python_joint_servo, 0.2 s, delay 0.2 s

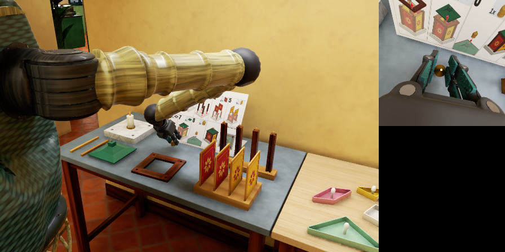R joints 87 44 58 103 32 62 108, 819 -265 62, 61 -22 -76, -34 -94 -1, 26. Torso joints 775. Base. Camera -474 -565 718, 90 16 -41, 17 -98 0
arm.servo_j([1.514, 0.763, 1.019, 1.799, 0.553, 1.076, 1.883])
arm.gripper.move(0.026)
torso.move(0.775)
base.move(0.000, 0.000, 0.000)

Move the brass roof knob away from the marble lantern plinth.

arm.servo_j([1.495, 0.754, 1.013, 1.777, 0.546, 1.060, 1.888])
arm.gripper.move(0.000)
